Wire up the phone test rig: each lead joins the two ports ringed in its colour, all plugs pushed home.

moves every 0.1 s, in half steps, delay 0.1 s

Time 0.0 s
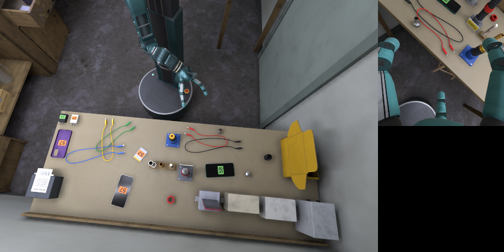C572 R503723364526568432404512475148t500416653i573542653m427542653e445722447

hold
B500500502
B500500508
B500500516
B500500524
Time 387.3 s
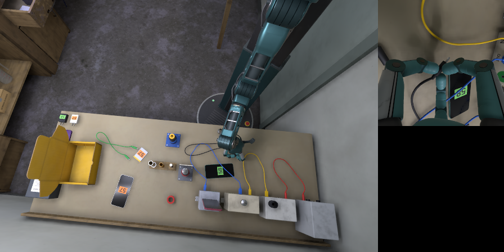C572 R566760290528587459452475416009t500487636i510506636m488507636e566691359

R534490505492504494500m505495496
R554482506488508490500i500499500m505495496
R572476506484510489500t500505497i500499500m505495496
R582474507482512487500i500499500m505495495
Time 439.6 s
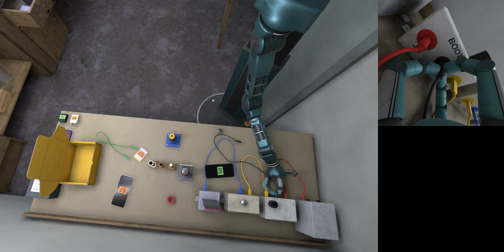C572 R612758239490510401413451504006t500489635i512507637m493504636e585727357

hold
R497504476t500516488i475486478m520488480
R500502488502500500500t500515489i477487480m519489482
R500500500t500514489i478487481m518490483
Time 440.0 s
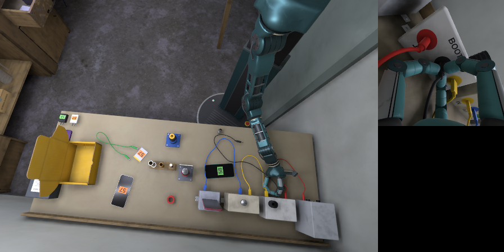C572 R612758239490510401413451504006t500489636i512507637m493504636e585727357

R500500502t500509492i483490486m512493488
Rt500499498i495497495m500500496
Rt500491501i504503499m491505500
Rt500490502i506504499m489506501
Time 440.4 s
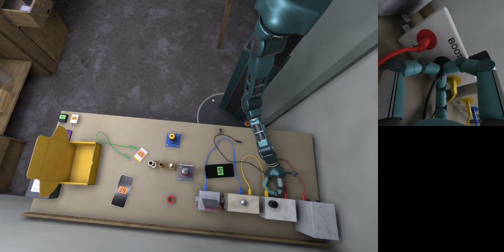C572 R612757239490510401413451503008t500487635i512507636m492505635e584727358

Rt500492501i507504500m489506502
Rt500497501i504502501m491505502
Ri501501501
R500500502t500501500
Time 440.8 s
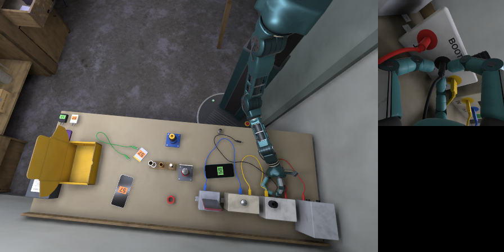C572 R612758239490511401413450503027t500479637i518511636m481511636e584727358

R500496512
R503490526
R506480544506498498500m500500501
R508472556512498498500m501499500
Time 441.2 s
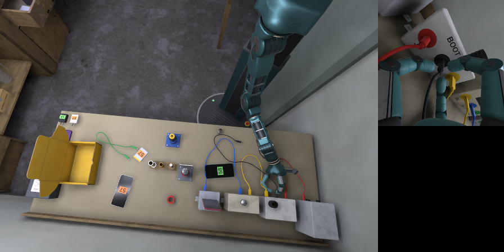C572 R613756243490512401413451503028t500479637i518511637m479512637e584728361

R506466562524500497500m503498500
R502466560532500497500
R494472552536500497500
R488478544538496497500
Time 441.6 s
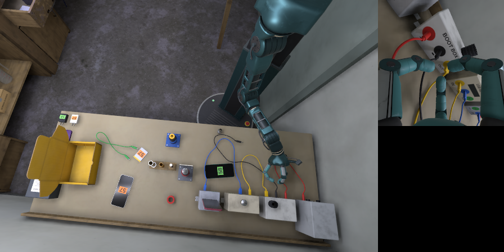C572 R613750256492531405412453493026t500479637i518511637m481511637e581731371

R481484541538494499500
R479486537536492499500
R481490531532492499500
R483492523526494499500
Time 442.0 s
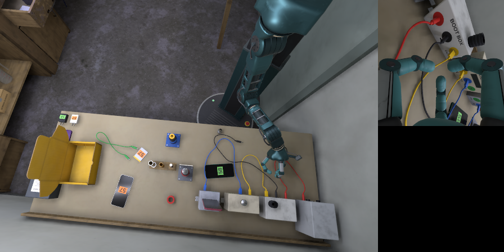C572 R610747265496555416412458477026t500479637i518511637m482511637e581730370

R488494514518496499500
R494496508512498498500
hold
hold
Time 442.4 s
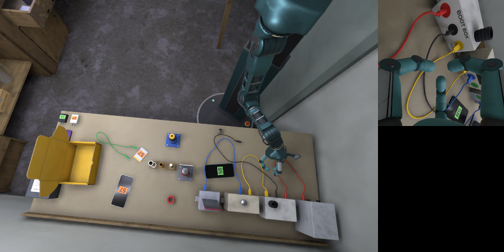C572 R607747268499565424413462469026t500479637i518511637m482511637e581730366

R500500500
hold
R500498500
R500492500e500492498
R500482500e500480500
R500470500e500468500
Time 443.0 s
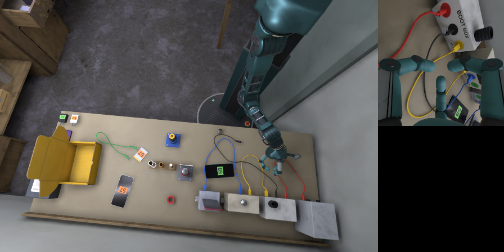C572 R607746268499565424413462469026t500479637i518511637m482511637e581729366

R500458500e500460498
R500446500e502456494
R500448500e502456496
R500456500e500458498
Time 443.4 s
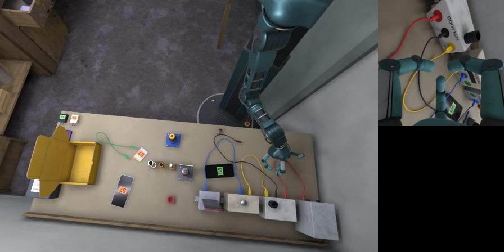C572 R607737268499565424413462469026t500479637i518511637m482511637e581721365

R500460500e500458500
R500460500e500458500
R500458500e500458500
R500458500e500458500
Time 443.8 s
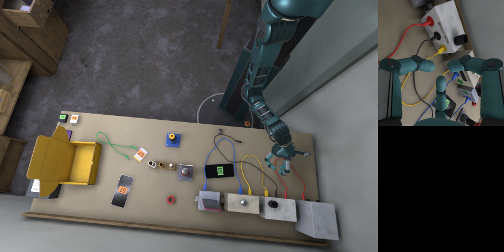C572 R607728268499565424413462469026t500479637i518511637m482511637e581712365

R500456500e500458500
R500460500e500458500
R498460500e500458500
R498460500e500458500
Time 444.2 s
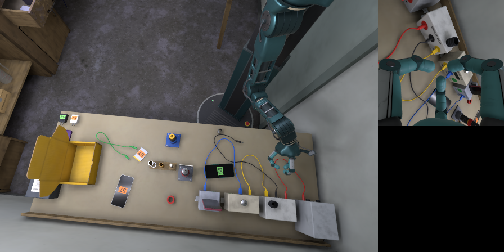C572 R607718268499565424413462469026t500479637i518511637m482511637e581703365

R500460500e500458500
R500468500e500460504
R500478500e500468504
hold
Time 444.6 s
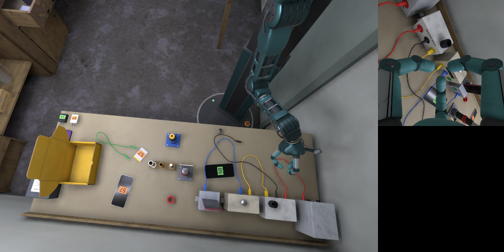C572 R607710268499565424413462469026t500479637i518511637m482511637e581694365

hold
hold
R500498500
hold
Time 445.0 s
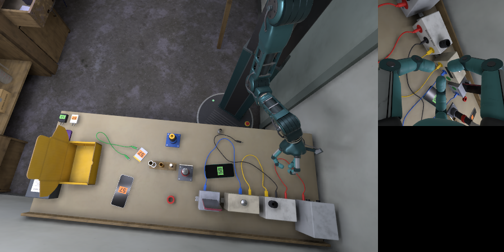C572 R607709268499565424413462469026t500479637i518511637m482511637e580692366

hold
R498500500
hold
R498500500 B500500501
B500500502
B500500503
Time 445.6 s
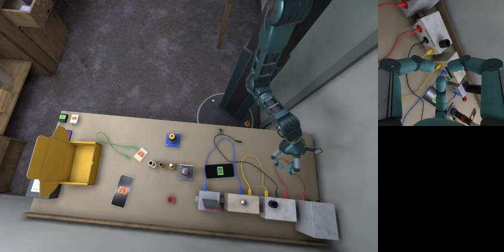C572 R607709268499565424413462469026t500479637i518511637m482511637e580692366

R498498500 B500500503
R496498500 B500500504
R494500500500502500500 B500500504
R494500498 B500500504
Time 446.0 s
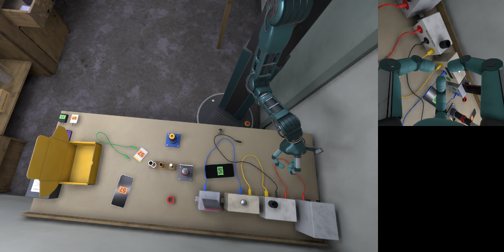C572 R608709268500565424413462469026t500479637i518511637m482511637e581692366

R494500498 B500500504
R494500500500502500500 B500500505
R492500500 B500500506
R490500498500502502500 B500500506
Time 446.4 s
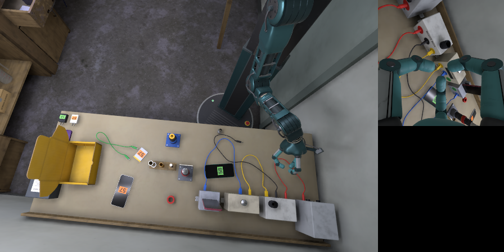C572 R608709268499565424413462469026t500479637i518511637m482511637e581692366

R490500498 B500500506
R490500498500502500500 B501500507
R490498500 B501500508
R488500498500504500500 B500500508
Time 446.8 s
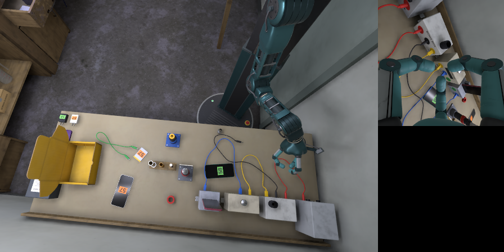C572 R609709268500565424413462468026t500479637i518511637m482511637e581692366

R486500498500504500500 B500500508
R486500498500504500500 B500500508
R486498498500504500500 B500500509
R484500499 B500500510
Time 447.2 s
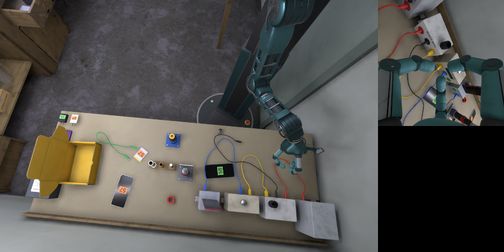C572 R609709268500565424413462468026t500479637i518511637m482511637e581692366

R484500499500502500500 B500500510
R484500499500504500500 B500500510
R482500499500506500500 B500500511
R480500497 B501500512
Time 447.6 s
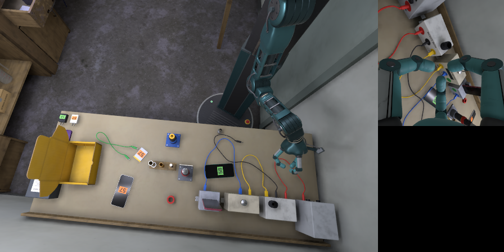C572 R609709269500565424413462468026t500479637i518511637m482511637e582693366

R480498497500504500500 B501500512
R480498497500504500500 B500500512
R480500497500506500500 B500500512
R480500499500506500500 B500500513
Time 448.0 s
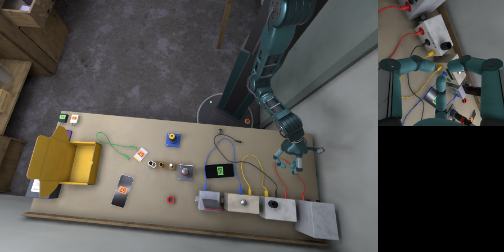C572 R610709269500565424413462467026t500479637i518511637m482511637e582693366

R478500499500506500500 B500500513
R476500497500504500500 B500500514
R476500497500504500500 B501500514
R476500497500506500500 B501500515
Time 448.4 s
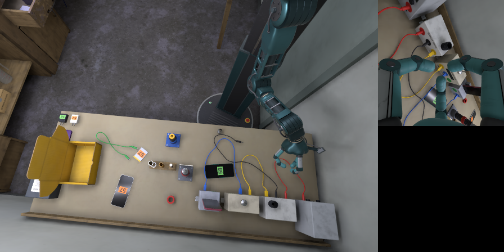C572 R610709269500565424413462467026t500479637i518511637m482511637e583693366

R476500497500506500500 B500500515
R474500497500506500500 B500500515
R474500499500506500500 B500500516
R472500497500506500500 B501500516
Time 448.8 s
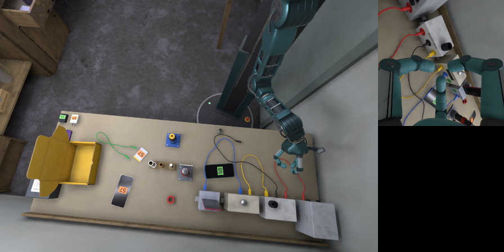C572 R610709269501565424413462467026t500479637i518511637m482511637e583693366

R472500495500506500500 B501500517
R472500495500508500500 B500500517
R470500497500508502500 B500500517
R470500497500506502500 B500500517
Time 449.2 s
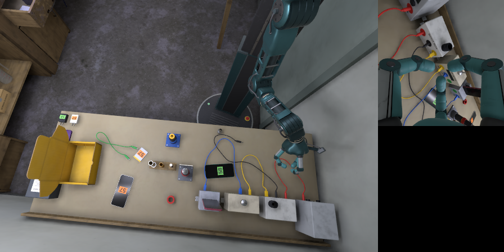C572 R611709269501565424413463467026t500479637i518511637m482511637e584693366

R470500497500506500500 B501500518
R470500497500508500500 B500500519
R468500495500508500500 B500500519
R468500495500508500500 B500500519
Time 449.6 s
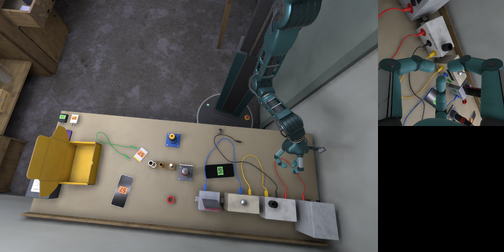C572 R611709269501565424414462467026t500479637i518511637m482511637e584693366

R466500495500508500500 B501500519
R466500495500508500500 B501500519
R464500495500508500500 B501500520
R464500495500508500500 B500500520
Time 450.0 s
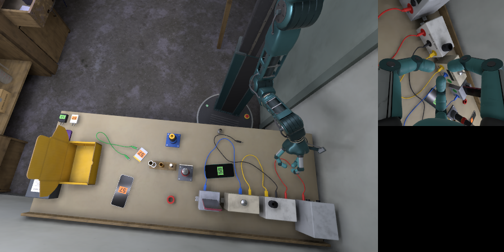C572 R611709269501565424414462467026t500479637i518511637m482511637e585693366

R466500497500508500500 B500500520
R466498497500508500500 B500500521
R464498497500508502500 B501500521
R462500495500508502500 B501500521
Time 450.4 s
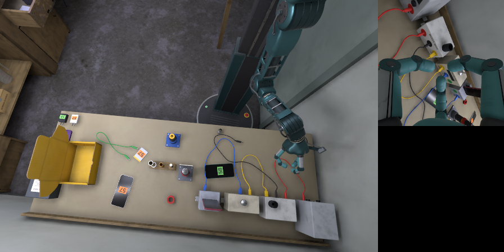C572 R611709269502565424414462466026t500479637i518511637m482511637e586693366

R462502493500510500500 B501500521
R462500493500510500500 B500500522
R464500495500508500500 B500500523
R464500497500508500500 B500500523
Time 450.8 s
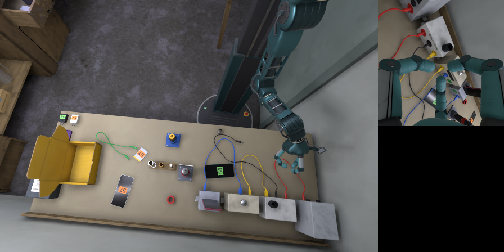C572 R611709269501565424414462466026t500479637i518511637m482511637e587693366

R460500497500510500500 B501500523
R458500493500510500500 B501500523
R458500493500510500500 B501500523
R460500493500510500500 B500500523
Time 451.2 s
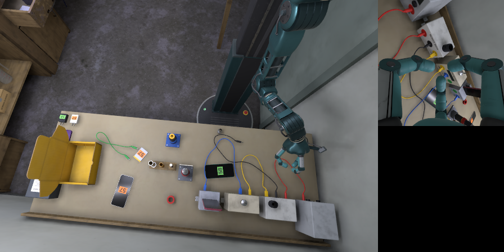C572 R612709269502565424414462466026t500479637i518511637m482511637e588694366

R460500495500510500500 B500500523
R460498495498510500500 B500500523
R458498495498510502500 B501500524
R458500493500510502500 B501500524
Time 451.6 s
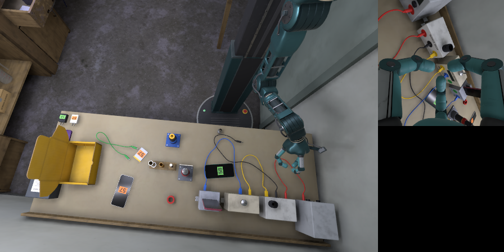C572 R612709269502565424414462466026t500479637i518511637m482511637e589694366

R458502493500508500500 B501500524
R458500493500510500500 B500500524
R456500496500510500500 B500500525
R458498495500510500500 B501500525
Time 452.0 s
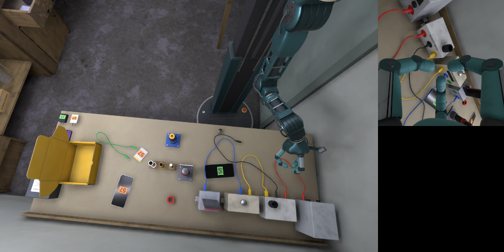C572 R612709269502565424414462466026t500479637i518511637m482511637e590694366

R458500495500510500500 B501500525
R456500494500510500500 B501500525
R454500494500510500500 B500500525
R456500494500510500500 B500500525
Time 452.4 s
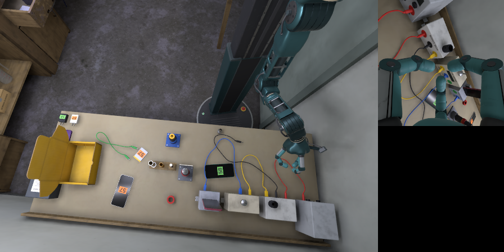C572 R612709269502565424414462466026t500479637i518511637m482511637e592694366

R456500496500512502500 B500500526
R456500496500512502500 B501500526
R454500494500510500500 B501500526
R454500492500510500500 B501500525
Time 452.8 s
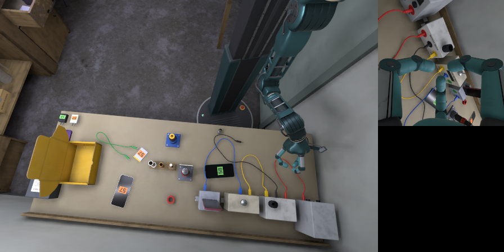C572 R612709269501565424414462466026t500479637i518511637m482511637e593694367

R454500494500510500500 B501500525
R454500496500510500500 B501500526
R454500496500512500500 B500500526
R456500494500512500500 B500500526
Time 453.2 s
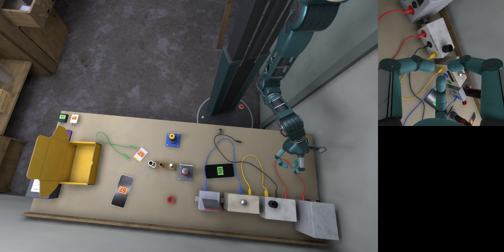C572 R612709269502565424414462466026t500479637i518511637m482511637e594694366

R454500494500510500500 B500500526
R454500494500510502500 B501500526
R454500494500512502500 B501500526
R454500494500512500500 B501500526
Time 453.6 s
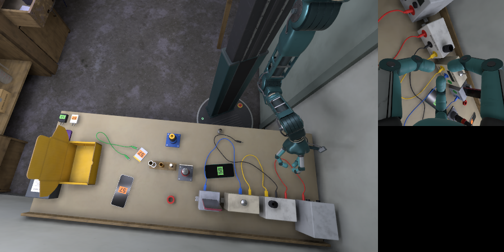C572 R612709269502565424414462466026t500479637i518511637m482511637e595694367

R454500494500510500500 B500500526
R454498494500510500500 B500500526
R454498496500510500500 B501500526
R454500496500512500500 B501500526
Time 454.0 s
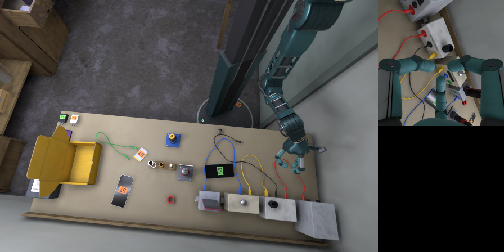C572 R612709269502565424414462466026t500479637i518511637m482511637e597694366

R454502494500512500500 B501500526
R454502494500510500500 B500500526
R454500494500510502500 B500500526
R454498494500510502500 B501500526
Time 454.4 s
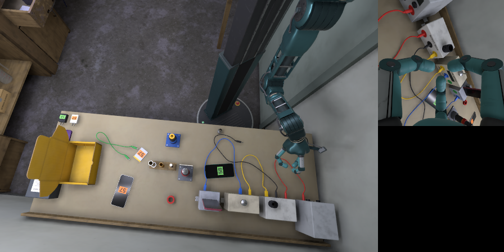C572 R612709269502565424414462466026t500479637i518511637m482511637e598694367

R454498496500512500500 B501500526
R454500494500512500500 B501500526
R454502494500510500500 B500500526
R454500494500510500500 B500500526
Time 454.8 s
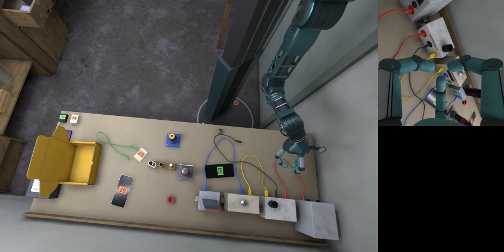C572 R612709269502565424414462466026t500479637i518511637m482511637e599693366

R454500496500512500500 B500500525
R454500496500512500500 B501500525
R454500494500510500500 B501500525
R456500494500510502500 B501500525
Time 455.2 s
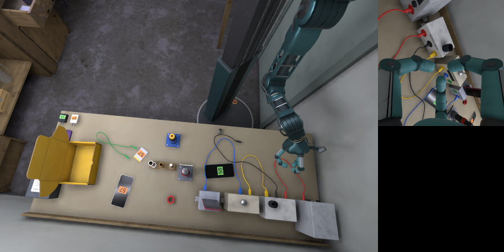C572 R612709269502565424414462466026t500479637i518511637m482511637e600693367

R456500494500510502500 B501500525
R456500494500510500500 B500500525
R456500496500510500500 B500500525
R456500496500512500500 B501500525
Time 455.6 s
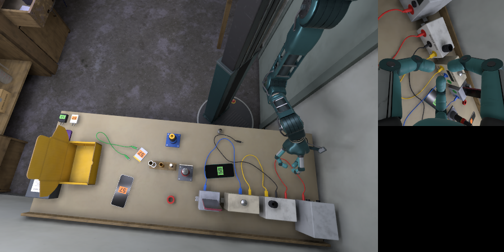C572 R612709269502565424414462466026t500479637i518511637m482511637e601693366

R456498496500512500500 B501500525
R456500494500510500500 B500500524
R456500494500510500500 B500500524
R456500496500510500500 B501500524
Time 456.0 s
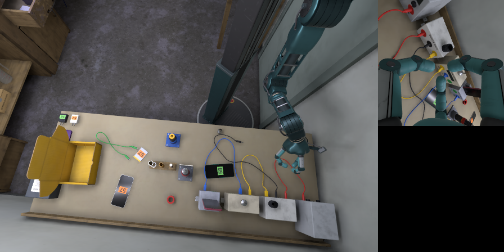C572 R611709269501565424414462466026t500479637i518511637m482511637e602693366

R458500495500510500500 B501500524
R458500493500510502500 B501500523
R458500493500510502500 B500500523
R458500495500510500500 B500500523
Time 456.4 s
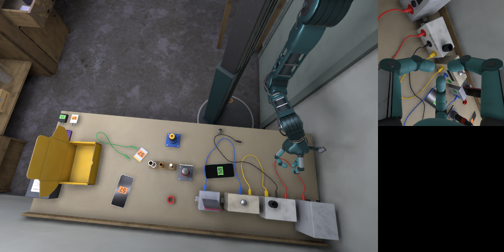C572 R611709269501565424414462466026t500479637i518511637m482511637e603693366

R458500495500510500500 B500500523
R460498495500510500500 B501500523
R460500495500508500500 B501500522
R460500495500508500500 B501500522
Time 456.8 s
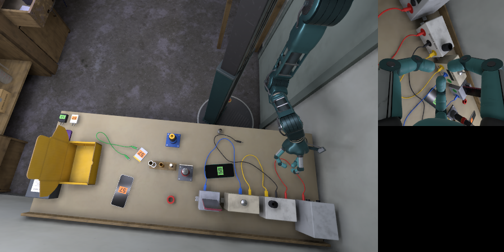C572 R611709269501565424414462467026t500479637i518511637m482511637e603693366

R462500493500510500500 B500500522
R462500495500510500500 B500500522
R460500495500510500500 B500500521
R460500495500510500500 B501500521
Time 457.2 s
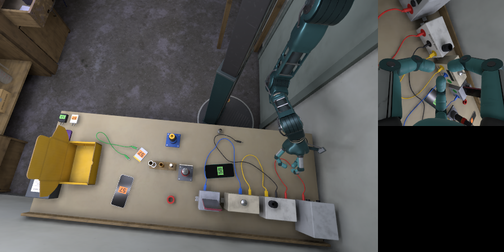C572 R611709269501565424414462467026t500479637i518511637m482511637e604692366

R462500495500508502500 B501500521
R464500495500508502500 B501500521
R464500495500508500500 B500500520
R462498495500510500500 B500500520
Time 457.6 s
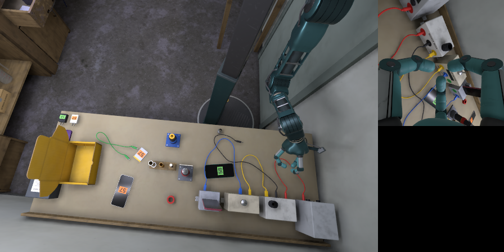C572 R611709269501565424414462466026t500479637i518511637m482511637e605692366

R462498495500510500500 B500500520
R464500495500508500500 B501500519
R466500497500508500500 B501500519
R466500497500508500500 B500500519
